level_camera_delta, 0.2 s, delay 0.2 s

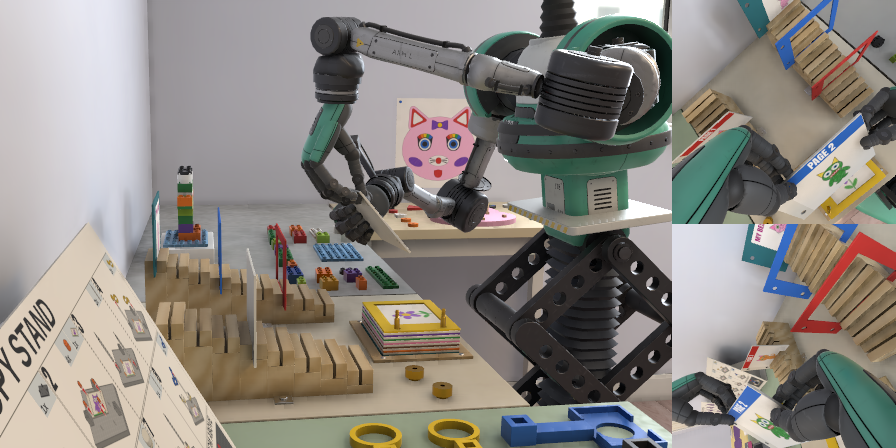R 36 194 1245, 10 -17 -98, -77 61 -18, 0, tips 15 39 125, 21 53 126, 4 54 125, -13 52 122, -28 53 109. L 31 151 1128, 58 80 14, 81 -59 1, 0, tips 15 -41 125, 21 -55 125, 4 -52 125, -12 -50 121, -28 -51 109. Base. Camera 391, 0 17 98, 100 -1 0

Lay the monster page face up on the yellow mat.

R500500500t502519493i499490496m500497498r501496499l500498500 L496494499500500500501t500501500i500498500m500499500r500498500l500498500 B500500500
